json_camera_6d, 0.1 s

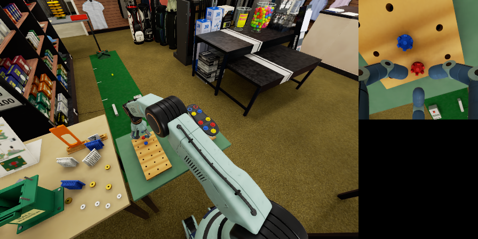R -239 106 875, 1 66 75, -92 -29 26, 33, tips 0 -25 133, 21 12 133, -21 13 133. Base. Camera 773, 0 -66 -76
{"arm": {"position": [-0.239, 0.106, 0.875], "rotation": [-0.384, 0.696, -0.607, -0.923, -0.285, 0.257], "gripper": 0.033, "thumb": [0.000, -0.025, 0.133], "index": [0.021, 0.012, 0.133], "middle": [-0.021, 0.013, 0.133]}, "base": [0.000, 0.000, 0.000]}

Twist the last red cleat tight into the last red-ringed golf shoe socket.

{"arm": {"position": [-0.239, 0.117, 0.888], "rotation": [-0.385, 0.695, -0.607, -0.923, -0.286, 0.257], "gripper": 0.033, "thumb": [0.000, -0.025, 0.132], "index": [0.022, 0.012, 0.133], "middle": [-0.021, 0.014, 0.133]}, "base": [0.000, 0.000, 0.000]}
